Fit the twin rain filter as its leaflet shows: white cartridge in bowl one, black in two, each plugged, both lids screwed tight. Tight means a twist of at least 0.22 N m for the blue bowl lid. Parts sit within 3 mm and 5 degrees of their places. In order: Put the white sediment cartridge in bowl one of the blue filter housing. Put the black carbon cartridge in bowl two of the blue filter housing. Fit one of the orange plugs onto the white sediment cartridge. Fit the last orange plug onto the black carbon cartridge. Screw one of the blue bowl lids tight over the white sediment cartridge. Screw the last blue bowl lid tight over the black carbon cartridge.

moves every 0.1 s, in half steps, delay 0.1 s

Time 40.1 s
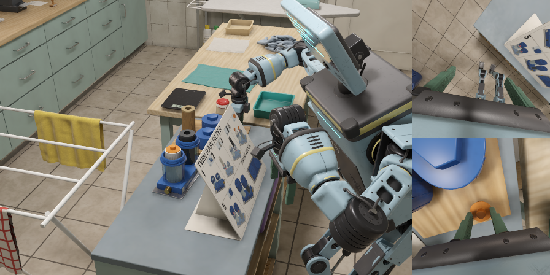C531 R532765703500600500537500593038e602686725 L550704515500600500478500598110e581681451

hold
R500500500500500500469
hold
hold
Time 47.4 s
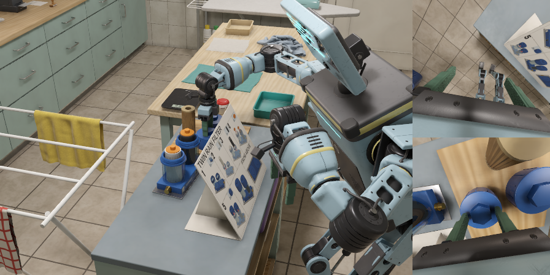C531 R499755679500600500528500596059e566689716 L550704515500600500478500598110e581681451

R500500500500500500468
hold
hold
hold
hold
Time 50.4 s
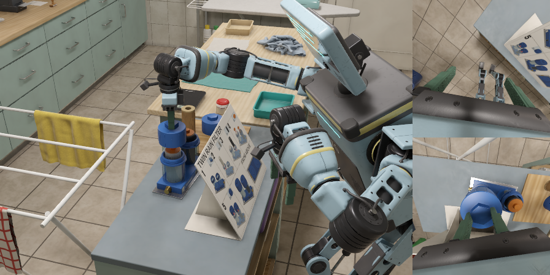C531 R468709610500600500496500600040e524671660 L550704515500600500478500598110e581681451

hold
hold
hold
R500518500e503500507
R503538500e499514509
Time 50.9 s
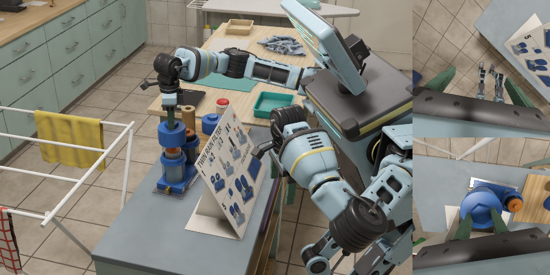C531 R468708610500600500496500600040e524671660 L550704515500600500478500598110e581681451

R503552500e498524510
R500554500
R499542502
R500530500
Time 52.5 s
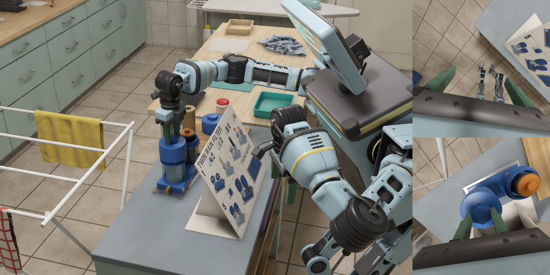C531 R468723610499600500564501577040e523678663 L550704515500600500478500598110e581681451

R498504499501606498500
R496502499501606498500e499492494
R496502499501606498500
R496502499501606498500
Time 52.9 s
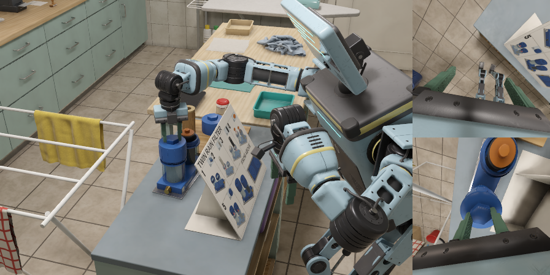C531 R468724610499600500598501519040e523677663 L550704515500600500478500598110e581681451

R496502499501606498500
R497502500501606498500
R496502502501606498500
R496500502501606498500
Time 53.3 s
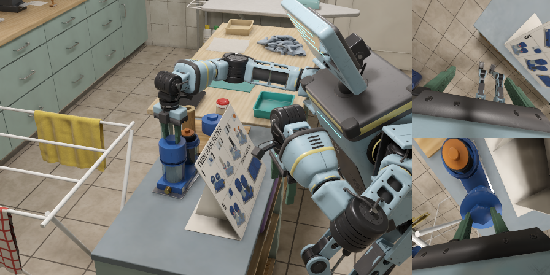C531 R468724610500600500584500445040e523677663 L550704515500600500478500598110e581681451

R496500502500606500500
R496500502502606501500
R496500502502608501500
R496500502503608500500e501492498
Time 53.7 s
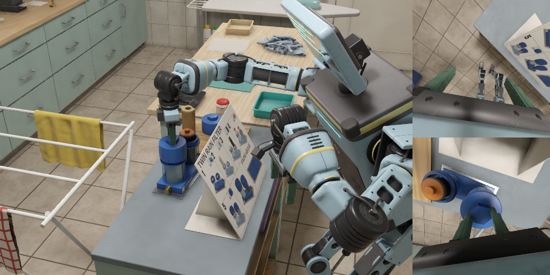C531 R468724610500600499512499401040e523677663 L550704515500600500478500598110e581681451

R496500502503606500500
R498500503503606500500
R498500503503606500500
R498500503504606498500
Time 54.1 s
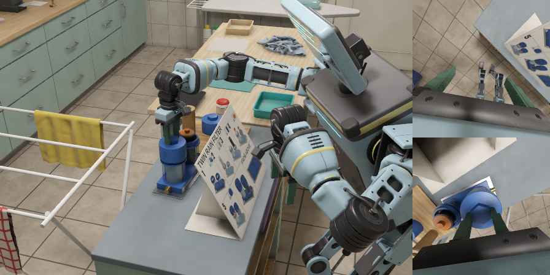C531 R468724610500600499438499421040e524676664 L550704515500600500478500598110e581681451

R499500502504606498500
R499500502504606498500
R499500502501602498500
R499500502501584498500
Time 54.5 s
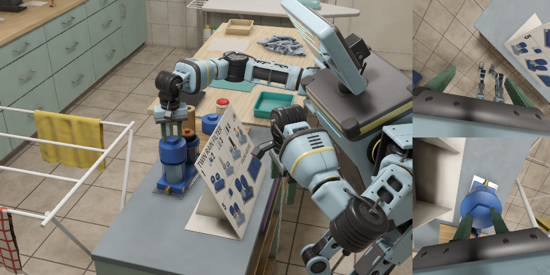C531 R468724610499600499401499487040e524676664 L550704515500600500478500598110e581681451

R499500502501562498500
R499500502501534498500
hold
hold
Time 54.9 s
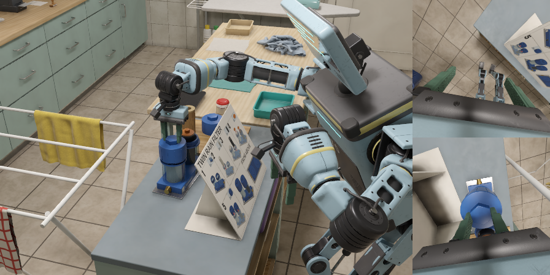C531 R468724610499600500406499533040e524676664 L550704515500600500478500598110e581681451

R499500502501502498515
Re501494498
hold
hold
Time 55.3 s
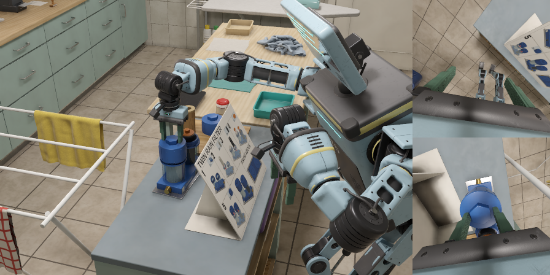C531 R468724610500600500406500534055e524675664 L550704515500600500478500598110e581681451

R500498500500496500500
R498500499498474499500
R498500499498446499500
R500500497500420500500
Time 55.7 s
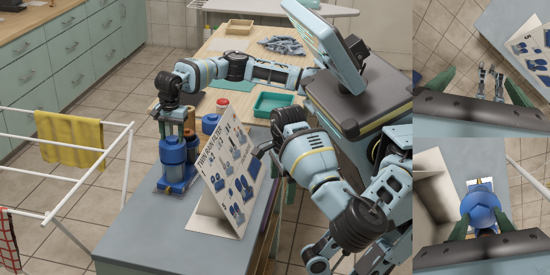C531 R468724610500600500405500531055e524675663 L550704515500600500478500598110e581681451

R500500500499402502500
R500500500499394502500
R500500500500394500500
R501502498500394500500
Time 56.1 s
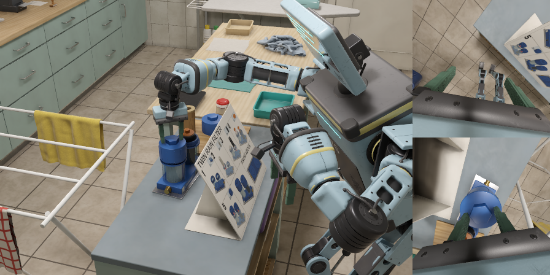C531 R468724610500600500408500460055e524676663 L550704515500600500478500598110e581681451

R500502500498392499500e502498501
R499500502498392499500
R500498500499392502500
R500500500499392502500
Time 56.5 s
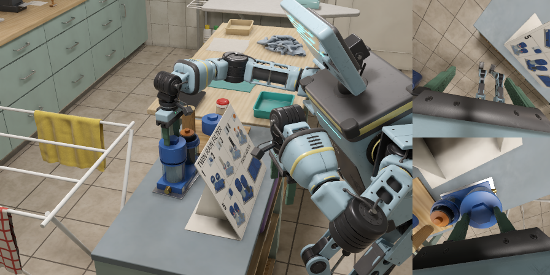C531 R468724610501600500464500407055e523676663 L550704515500600500478500598110e581681451

R500500500498394499500
R500500500498394499500
R500500500499392502500
R500500500499392502500
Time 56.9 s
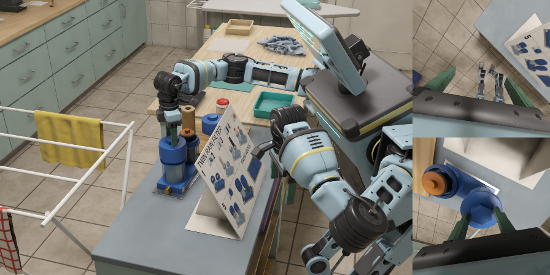C531 R468724610501600500542500409055e523677663 L550704515500600500478500598110e581681451

R500500500500394500500e500496497
R500500500498394499500
R500500500498392499500
R499502502500392500500
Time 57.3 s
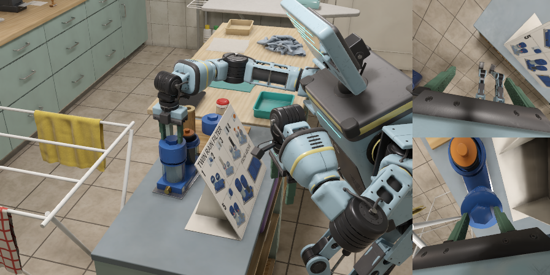C531 R468724610500600500594500467055e523677663 L550704515500600500478500598110e581681451

R500500500499392502500
R500500500497392500500
R500500500498394499500
R500500500500394500500
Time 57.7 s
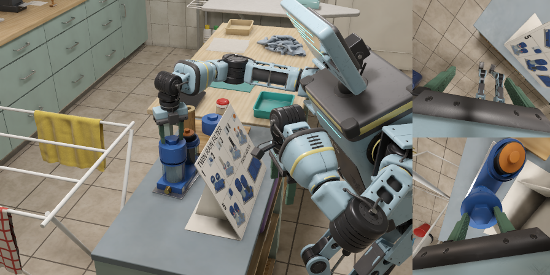C531 R468724610500600500589500545055e523678663 L550704515500600500478500598110e581681451

R500500500500392500500e502496501
R500500500500392500500
R498500499497398500500
R500500500498414499500
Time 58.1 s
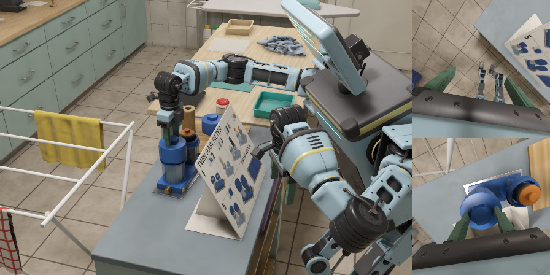C531 R468724610500600501530500595055e523678663 L550704515500600500478500598110e581681451

R500500500500438500500
R501500498500468500500
R500500500500490500500
R500500500500498500500
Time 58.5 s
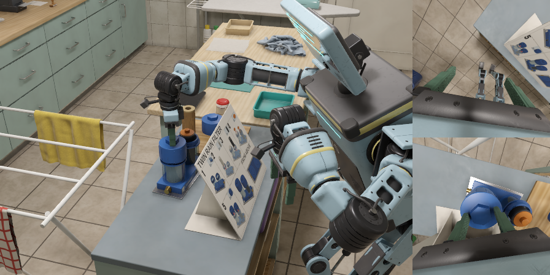C531 R468724610500600500484500599055e523679663 L550704515500600500478500598110e581681451

R500500500500500500472
R500500500
hold
hold
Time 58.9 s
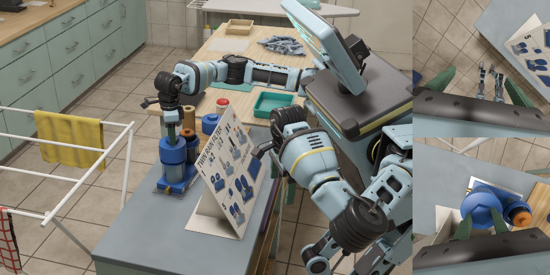C531 R468724610500600500483500598041e523679663 L550704515500600500478500598110e581681451

R499500502500504500500
R499500502500528500500
R499500502500554500500
R499500502502580501500
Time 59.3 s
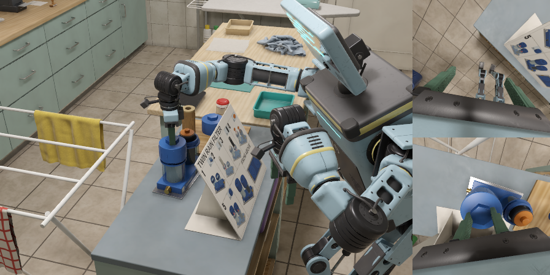C531 R468724610500600500491500600040e523679663 L550704515500600500478500598110e581681451

R500500500503598500500
R500500500503606500500e501492498
R500500500503608500500
R500500500503608500500
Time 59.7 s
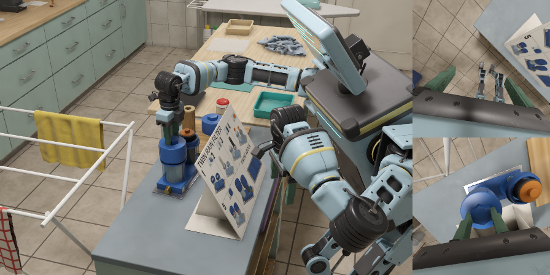C531 R468724610500600499555501583040e523678663 L550704515500600500478500598110e581681451

R500500500503606500500
R498500499501606498500
R498500499501608498500
R498500499501608498500
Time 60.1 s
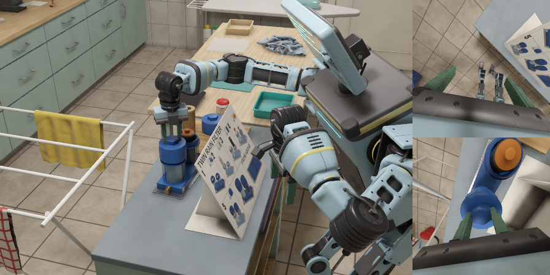C531 R468725610499600500598501519040e524678664 L550704515500600500478500598110e581681451

R498500499501608498500
R498500499501608498500
R497500500501608498500
R496500499501608498500e501492496
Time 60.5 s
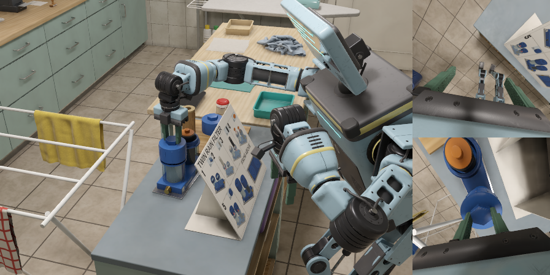C531 R468725610500600500581501442040e523678663 L550704515500600500478500598110e581681451

R496500499500608500500
R496500499500606500500
R496500499502606501500
R496500499502608501500
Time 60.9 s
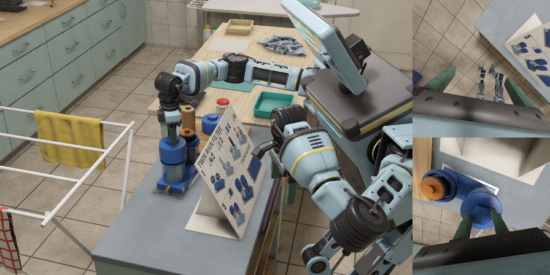C531 R468725610501600500515500401040e524677663 L550704515500600500478500598110e581681451

R494500501503608500500
R496500502503608500500
R496500502503608500500
R496500502503608500500
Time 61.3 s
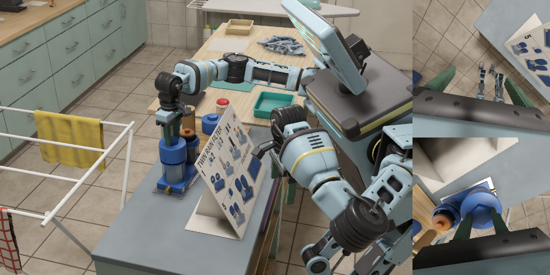C531 R468725610500600499440499420040e524677664 L550704515500600500478500598110e581681451

R496500502504608498500e499490492
R496500502504608498500
R496500502504604498500
R496500502501586498500
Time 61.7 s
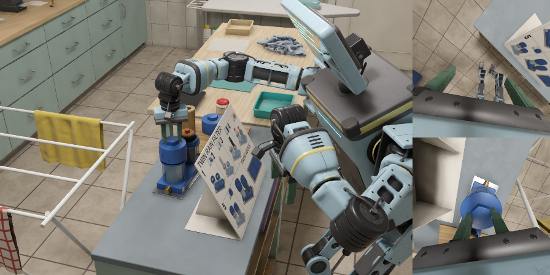C531 R468725610499600499401499488040e524676664 L550704515500600500478500598110e581681451

R498500503501562498500
R498500503501534498500
hold
hold
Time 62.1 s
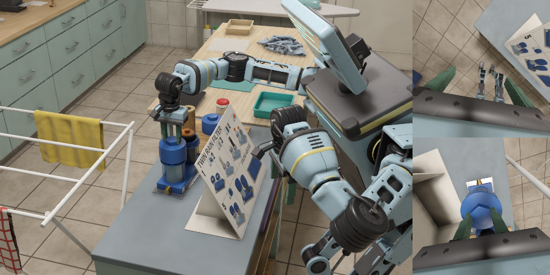C531 R468725610500600500406500535040e524676663 L550704515500600500478500598110e581681451

R500500500500500500500
hold
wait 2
R499500502500498500515
hold
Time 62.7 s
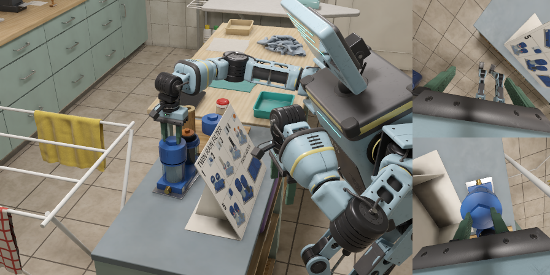C531 R468725610500600500407500536040e524676663 L550704515500600500478500598110e581681451

R500500500500500500500
hold
R501500498500498500500
R500500500500478500500
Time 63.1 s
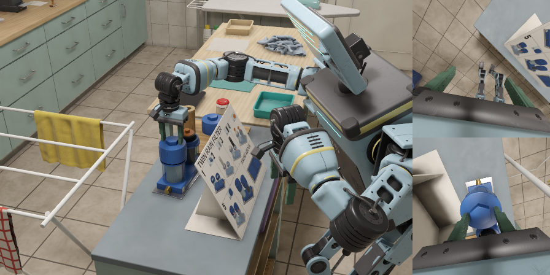C531 R468725610499600500407500536055e524676663 L550704515500600500478500598110e581681451

R499500502500452500500
R499500502500424500500
R500500500500404500500
R500500500498396499500
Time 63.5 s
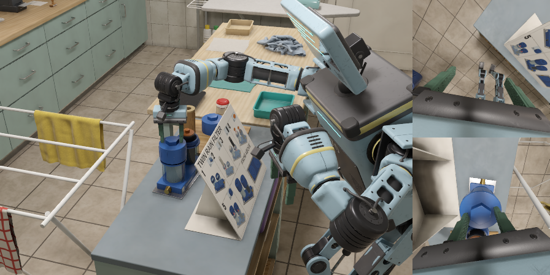C531 R468725610500600500400500494055e524676663 L550704515500600500478500598110e581681451

R500500500498394499500
R500500500500394500500
R500500500499392502500
R500500500499392502500
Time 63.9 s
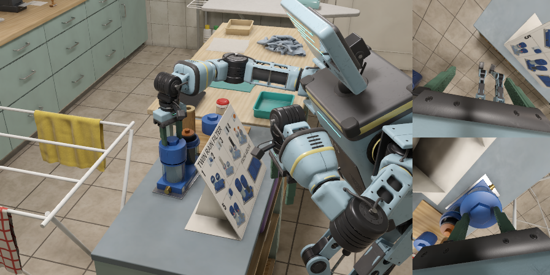C531 R468725610500600500434500425055e523677663 L550704515500600500478500598110e581681451

R500500500500392500500e500496497
R500500500500392500500
R500500500497394500500
R500502500498394499500
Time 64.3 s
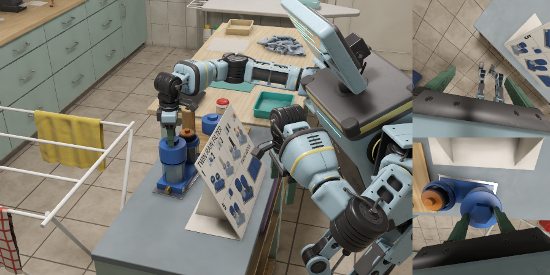C531 R468725610500600500509500400055e523677663 L550704515500600500478500598110e581681451

R500500500500392500500
R500500500499392502500
R500500500497394500500
R500500500498394499500
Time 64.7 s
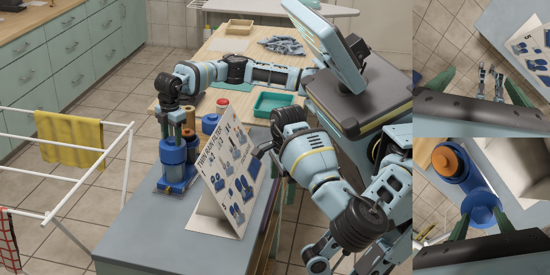C531 R468725610500600500577500437055e523678663 L550704515500600500478500598110e581681451

R500498500500394500500
R500500500500392500500e502496501
R500500500499392502500
R500500500497392500500
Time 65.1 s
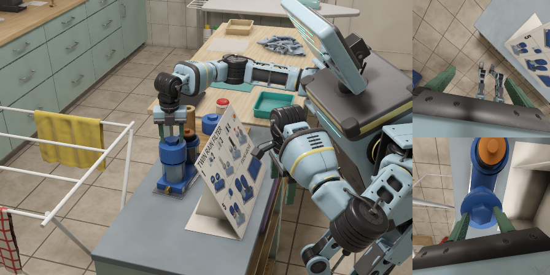C531 R468725610500600501599500511055e523678663 L550704515500600500478500598110e581681451

R500500500498392499500
R500500500500394500500
R498500499500394500500
R500500500500392500500
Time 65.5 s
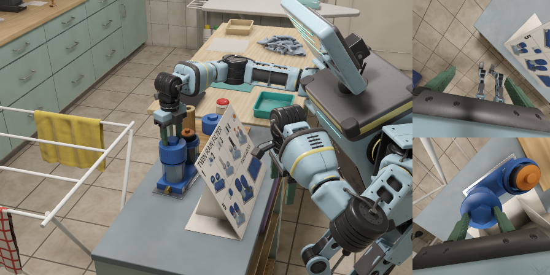C531 R468725610500600500569500572055e523679663 L550704515500600500478500598110e581681451

R500500500498394499500e503494502
R500500500498412499500
R500500500499434502500
R500502500500462500500
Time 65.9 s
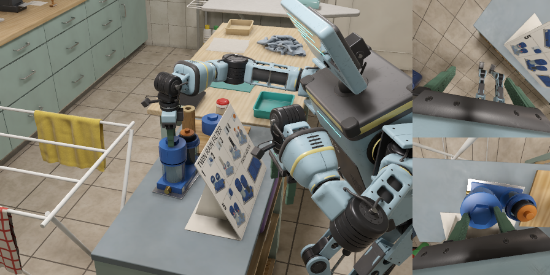C531 R468725610500600500496500600055e523678663 L550704515500600500478500598110e581681451

R499500502500486500500
hold
R500498500500500500472
hold
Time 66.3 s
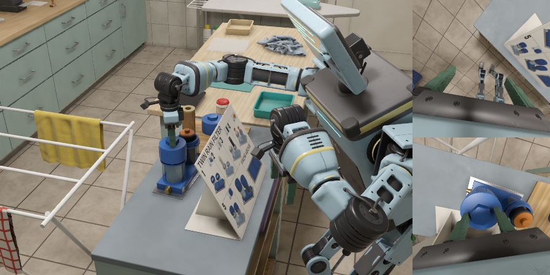C531 R468725610500600500484500599055e523678663 L550704515500600500478500598110e581681451

hold
hold
R500500500500502500500
R500500500500522500500
R500500500500548500500
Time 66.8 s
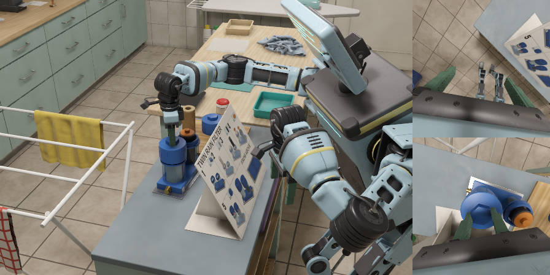C531 R468725610500600500484500599040e523678663 L550704515500600500478500598110e581681451

R500500500502574501500
R500500500503596500500
R500500500503606500500
R500500500503606500500
